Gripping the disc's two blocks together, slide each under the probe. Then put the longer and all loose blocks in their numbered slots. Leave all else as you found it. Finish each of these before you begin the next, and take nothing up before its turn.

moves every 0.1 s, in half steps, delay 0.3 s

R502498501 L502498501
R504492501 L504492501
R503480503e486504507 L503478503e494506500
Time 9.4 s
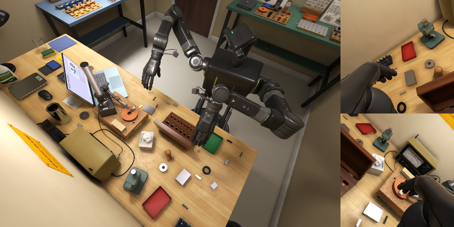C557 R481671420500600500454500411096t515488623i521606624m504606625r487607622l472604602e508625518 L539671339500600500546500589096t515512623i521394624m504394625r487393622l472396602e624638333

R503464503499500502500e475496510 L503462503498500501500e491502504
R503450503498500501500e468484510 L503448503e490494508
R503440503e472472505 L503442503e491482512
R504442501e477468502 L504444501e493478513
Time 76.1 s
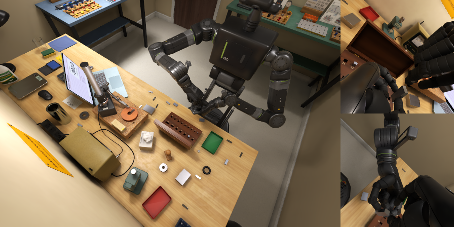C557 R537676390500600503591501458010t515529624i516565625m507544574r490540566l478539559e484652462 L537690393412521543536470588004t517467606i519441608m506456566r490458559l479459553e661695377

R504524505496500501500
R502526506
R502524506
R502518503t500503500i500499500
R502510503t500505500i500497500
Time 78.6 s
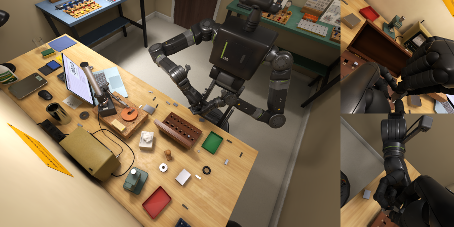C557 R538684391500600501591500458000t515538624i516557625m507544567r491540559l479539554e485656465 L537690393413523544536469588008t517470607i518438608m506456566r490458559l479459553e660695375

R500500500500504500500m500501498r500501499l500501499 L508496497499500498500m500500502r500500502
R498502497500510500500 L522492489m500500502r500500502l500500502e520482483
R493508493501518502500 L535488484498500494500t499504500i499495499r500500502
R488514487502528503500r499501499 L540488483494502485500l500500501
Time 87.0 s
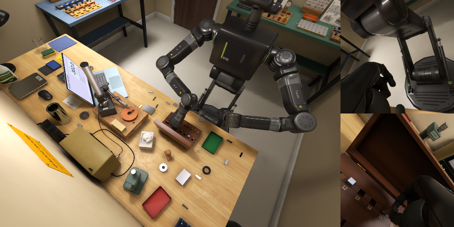C557 R515720371489598517445509417000t516538624i516558625m507545562r490543556l478541551e497670454 L591714383501600506489506401022t516479607i517427607m506457574r490460566l478461559e659656347

R505502504498500511500
hold
hold
R502500503500500503500
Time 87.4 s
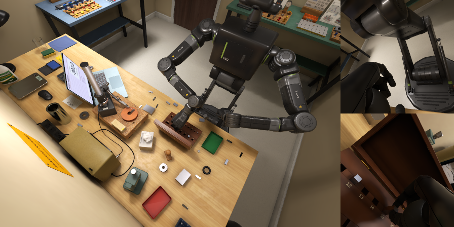C557 R517721371473595517446500416000t516538624i516558625m507545562r490543556l478541551e499670450 L591714383501600506489506401022t516479607i517427607m506457574r490460566l478461559e659656347

R502502503499500506500
R504506505
R502508503500500503500
R502510503
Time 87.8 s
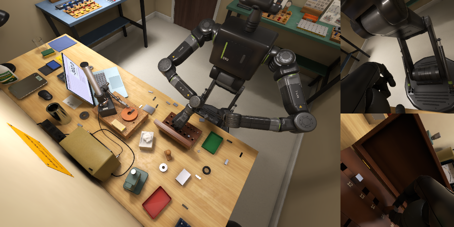C557 R517721371471594517445498416000t516538624i516558625m507545562r490543556l478541551e499670450 L591714383501600506489506401022t516479607i517427607m506457574r490460566l478461559e659656347

R501508502t500507498i501492497
R500506503t500502499i500497499
Rt500499500i500501500
Rt500499500i500502500
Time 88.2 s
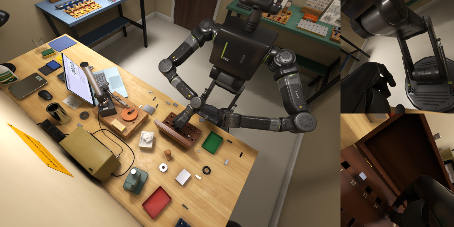C557 R517723372469594517445497416000t516538624i516558625m507545562r490543556l478541551e500671449 L591714383501600506489506401022t516479607i517427607m506457574r490460566l478461559e659656347

Rt500499500i500502500
Rt500498500i499502500
Rt500498500
Rt500497500i500501500m500499503r500499502l500499501
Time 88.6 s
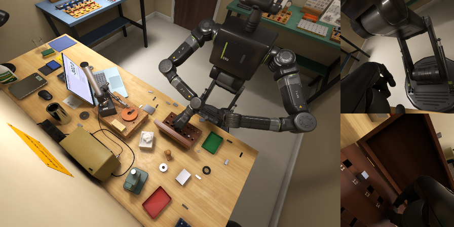C557 R517724372469594517445497416001t516537624i516559625m507545562r490543556l478541551e500671450 L591714383501600506489506401022t516479607i517427607m506457574r490460566l478461559e659656347

Rt500497500m500499504r500497504l501497503
Rm499499508r500498507l501498505
R501498502
Rm500500503r500500504l500500502
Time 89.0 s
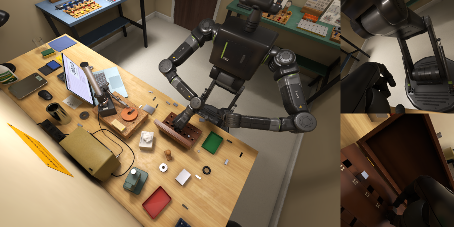C557 R517724372469594517445497416003t515534624i515561625m507545563r490543557l478541551e500671450 L591714383501600506489506401022t516479607i517427607m506457574r490460566l478461559e659656347

Rm500500502l500500502
Rm500500502r500500502
R500496503m500500502r500500502l501500502
Rm500500502
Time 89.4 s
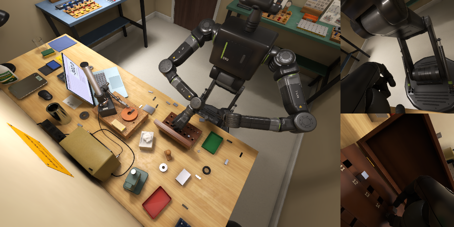C557 R517724372469594517445497416005t515532624i516561625m506544570r490540564l478539556e501671450 L591714383501600506489506401022t516479607i517427607m506457574r490460566l478461559e659656347

R498492501m500500502l500500502
R500484500l500500501
R501474502
R500464507500494500500
R501458514500488500500 L498498504
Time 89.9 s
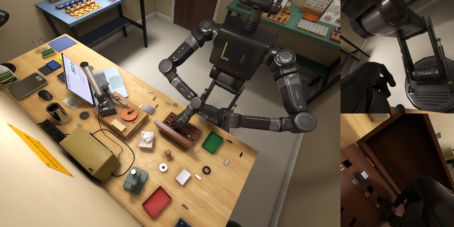C557 R517723372469594517445497416005t515532624i516561625m506543573r490540566l479539559e500671450 L591714383501600506489506401022t516479607i517427607m506457574r490460566l478461559e659656347

R499454526500478497500 L487498507
R501456539501468494500 L474500512
R499458550501462494500e450466561 L449504518
R501464556501462494500 L427508526
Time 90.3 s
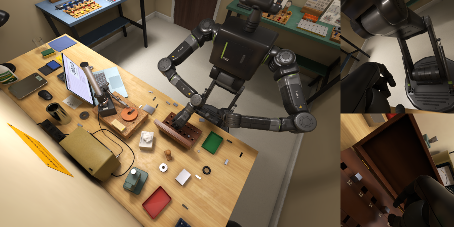C557 R517717373468594515449497414005t515532624i516561625m506543574r490540566l479539560e498669451 L591714383501600506489506401022t516479607i517427607m506457574r490460566l478461559e659656347

R502466558501462494500 L412514529
R502470558501462492500 L409518531e407518511
R503468559503462493500 L413526531e410518516
R502470560501462494500 L421530527e418518520
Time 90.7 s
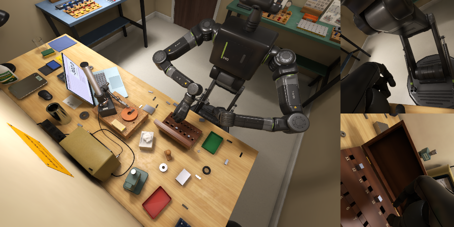C557 R518709381468594508470498405005t515532624i516561625m506543574r490540566l479539560e490663461 L582715386501600506489506401022t516479607i517427607m506457574r490460566l478461559e650658347

R503472559501464494500 L444530518
R503476555501466494500 L470526509
R503480542501474494500 L491516504
R504486526500482497500
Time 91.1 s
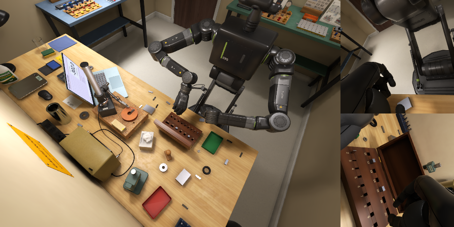C557 R518704392471596501495500400005t515532624i516561625m506543574r490540566l479539560e483657476 L565720392501600506489506401022t516479607i517427607m506457574r490460566l478461559e632662350

R504492512
hold
hold
hold
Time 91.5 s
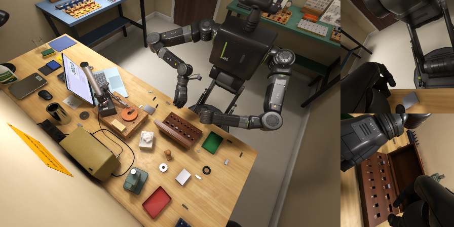C557 R519700400474596496514500401005t515532624i516561625m506543574r490540566l479539560e480652488 L561724393501600506489506401022t516479607i517427607m506457574r490460566l478461559e628664352

hold
hold
R503498500
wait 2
R503498500 L503510500
L503522500
L503538500
L503544500
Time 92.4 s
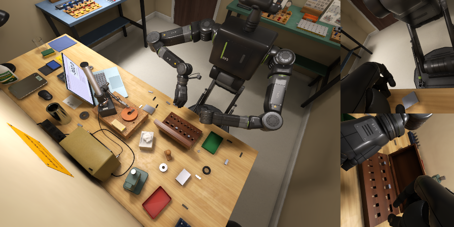C557 R519700400474597496515500401005t515532624i516561625m506543574r490540566l479539560e480652489 L561724393501600506489506401022t516479607i517427607m506457574r490460566l478461559e628664352

L503544500
L503534500
L503522500
L503514500
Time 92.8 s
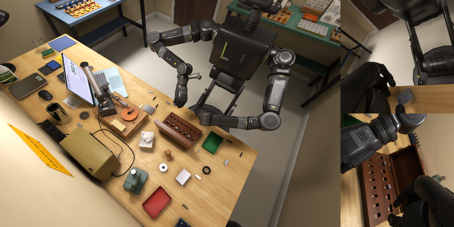C557 R519700400474597496515500401005t515532624i516561625m506543574r490540566l479539560e480652489 L561729393501600506489506401022t516479607i517427607m506457574r490460566l478461559e628668354

L501508502
hold
L501504502
Lt500496501i500505500
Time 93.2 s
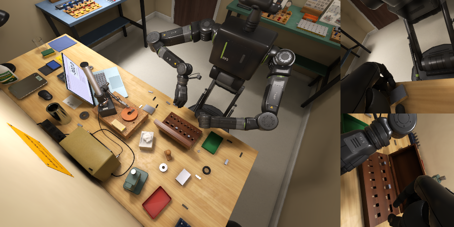C557 R519700400474597496515500401005t515532624i516561625m506543574r490540566l479539560e480652489 L561736393501600506489506401022t516479606i517427607m506457574r490460566l478461559e627670355

hold
Li500505500
Lt500497501i500505500
Li500505500
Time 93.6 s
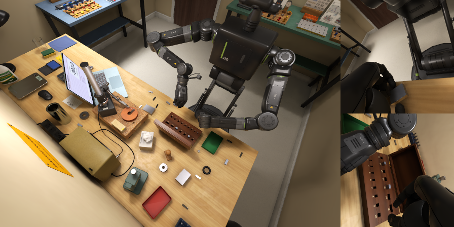C557 R519700400474596496515500401005t515532624i516561625m506543574r490540566l479539560e480652489 L561736393500600505489505401019t517477606i517430608m506457574r490460566l478461559e627670355

Lt501497501i501505500
Lt501497501i501505500
Lt500499501i500501500
Lt500499500i500502499m500500499
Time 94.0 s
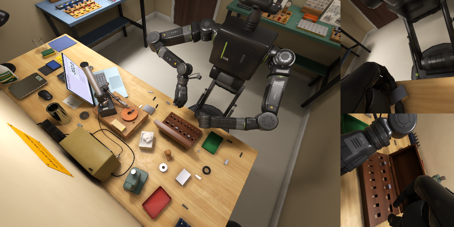C557 R519700400474597496515500401005t515532624i516561625m506543574r490540566l479539560e480652489 L561736393500600505490505401014t517475606i518436608m506457574r490460566l478461559e627670355

Lt500496499i500504497m500500497r500500497l501499498
Lt500495499i501506497
Lm500500497r500500497l501499497
L504502505i501507497m500500497r500500497
L504496505m500500497l500500498
L504490502m500500497r500500497l500500498
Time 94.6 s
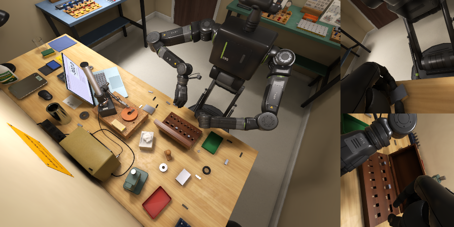C557 R519700400474597496515500401005t515532624i516561625m506543574r490540566l479539560e480652489 L561736393500600505489505401011t517473606i518436608m507456572r490460564l479461558e627670355

L503484500
L503470500m500500497r500499497l500499498e503482490
L501454502e502474486
L503446500t500497497m500500497r500499498l500499498
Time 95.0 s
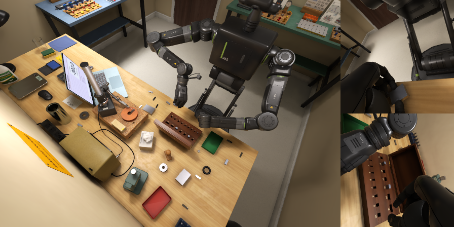C557 R519700400474597496515500401005t515532624i516561625m506543574r490540566l479539560e480652489 L561736393501600506489506401011t517472607i518436608m507456569r490460561l479460555e627670355

L503452500
L503468500m500499498r500499498l500499498
L501484502
hold
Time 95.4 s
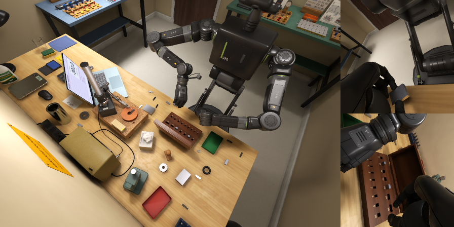C557 R519700400474597496515500401005t515532624i516561625m506543574r490540566l479539560e480652489 L561728393500600506489506401011t517472607i518436608m507456565r490459558l478459553e628666353

hold
R506494498502494499500t500497500i500503500 L502496499502502503500
R509488496502488496500 L502492499504508509500
R514478492505480494500t500497500i499503500 L503488498507516517500
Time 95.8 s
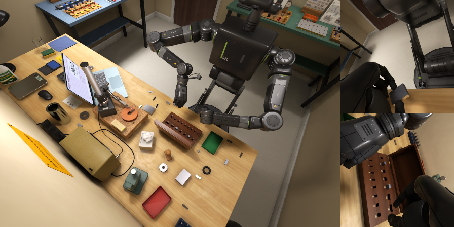C557 R519700400474597496515500401005t515532624i516561625m506543574r490540566l479539560e480652489 L561724393501600506489506401011t518472607i518436608m507455563r490458556l478458551e628664352

R517472490507474493500 L506484498511524522500
R525468487507466490500 L505482496512528526500
R527466486507464490500 L505482496510528527500
R525464484507464490500 L503482498506530528500
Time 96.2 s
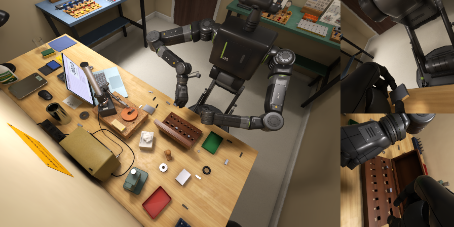C557 R520698399477597496524502403010t515529624i515564625m506544574r490540566l479539560e479650488 L561723393494599510482508402011t518472607i518436608m507455563r490458556l478458551e629665352

R524464485507464490500e497472472 L503482498502532526500
R524466485507464490500 L500482497496532525500
R524466485507464490500 L500480497492530526500
R527466486509464489500 L502480499484530526500
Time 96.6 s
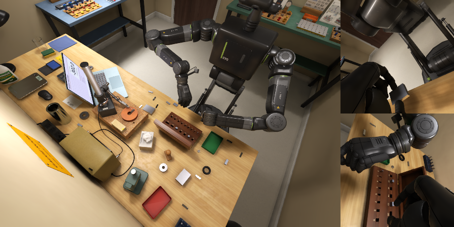C557 R525691396485599497547504412010t515529624i515565625m506544574r490540566l479539560e478646485 L561720392479596518461509408011t518472607i518436608m507455563r490458556l478458551e632666352

R527464486509464489500 L502480499479528522500e502476489
R527464486509464489500 L500482500475526520500e499474488
R524466485507464490500 L500482500472522520500e497474490
R524468485507464490500 L500484500471522521500
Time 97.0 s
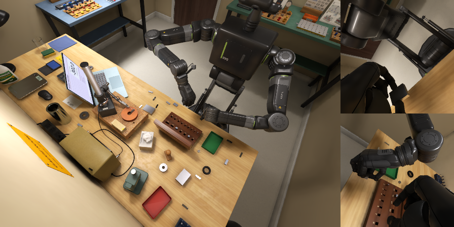C557 R529686394492600499565504424010t515529624i515565625m506544574r490540566l479539560e478642478 L560717392468593518445497417011t518472607i518436608m507455563r490458556l478458551e633664351

R524468485507466490500 L500482500471522521500
R519474489504474492500 L500484500472522520500
R513482493504484495500 L500484500472522520500
R506492498 L497484500471524521500
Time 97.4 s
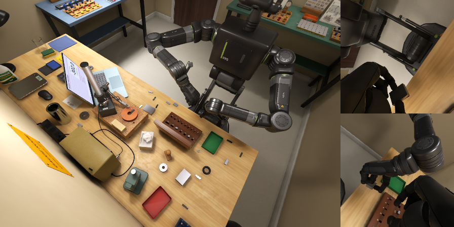C557 R535679390500600503583502445010t515529624i515565625m506544574r490540566l479539560e480641469 L559713391455589507433471432011t518472607i518436608m507455563r490458556l478458551e633659349

R503496500502498499500 L497484500471524521500
L498486501471522521500
L499484498472522520500
L499484498471522521500
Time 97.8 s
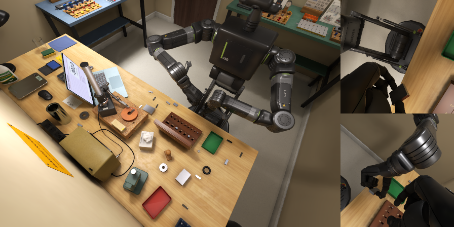C557 R537676389502600506588501453010t515529624i515565625m506544574r490540566l479539560e482641464 L558710390445583499429453447011t518472607i518436608m507455563r490458556l478458551e634656347

L499486498471522518500
L499486498470522520500t498497497r499499500
L496486498471522521500
L496486498471522521500
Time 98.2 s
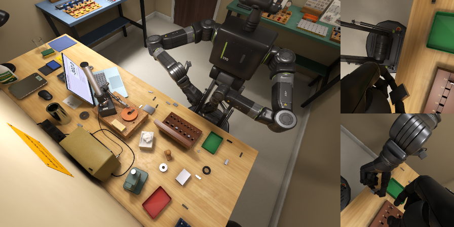C557 R537676389503600506589500454010t515529624i515565625m506544574r490540566l479539560e482641464 L557707390431572493432432472011t518472606i518436608m507455563r490458556l478458551e634653346

L497486500472524520500
L499486498471524518500
L498486497471522521500
L496488498471522521500
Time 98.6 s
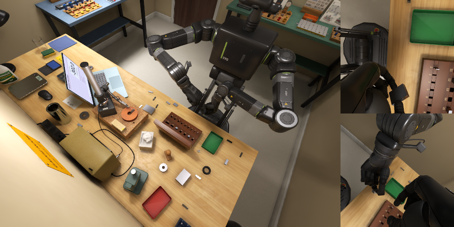C557 R537676389503600506589500453010t515529624i515565625m506544574r490540566l479539560e482641464 L556705389422562491438421493011t516472606i518436608m507455563r490457556l478458551e634652346

L496488498471522521500
L495488496472522520500
L495486496471522521500
L493486497471522521500
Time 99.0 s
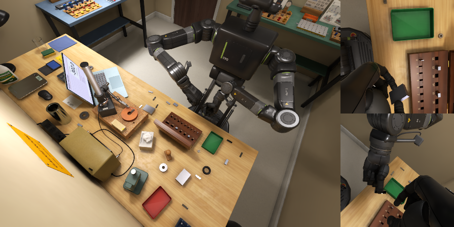C557 R537676389503600506589500453010t515529624i515565625m506544574r490540566l479539560e482641464 L554702389412547494453415521011t516472606i518436608m507455563r490457556l478458551e636651345

L494488499471522521500
L493488497472522520500
L493488497472524520500
L493488497471522521500
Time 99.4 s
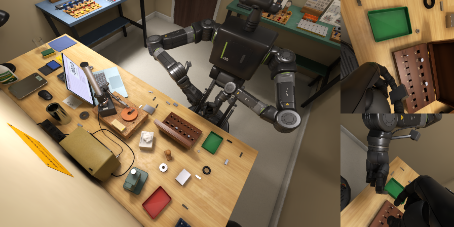C557 R537676389503600506589500453010t515529624i515565625m506544574r490540566l479539560e482641464 L553699388406534500470415544011t516472606i518436608m507455563r490457556l478458551e638651345

L493488497470522520500
L492488499470522520500
L489488498471524521500
L490490500472524520500
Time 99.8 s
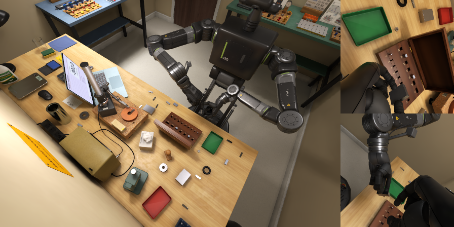C557 R537676389503600506589500453010t515529624i515565625m506544574r490540566l479539560e482641464 L551696388403521509489423563011t516472606i518436608m507455563r490457556l478458551e642652345

L492490499472522520500
L490490500471522521500
L488490501471522521500
L487492502471522521500
